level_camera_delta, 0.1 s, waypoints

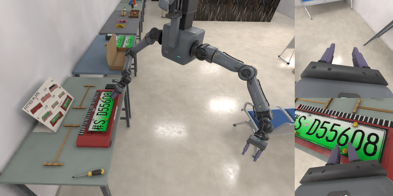R -312 991 1161, -64 69 -34, -47 0 88, 27. L 625 922 530, -51 61 -60, -76 0 65, 56. Base. Camera 1100, 1 66 76, 100 -1 0

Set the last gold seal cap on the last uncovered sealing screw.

R502479501501501501500 L500500500 B500500500
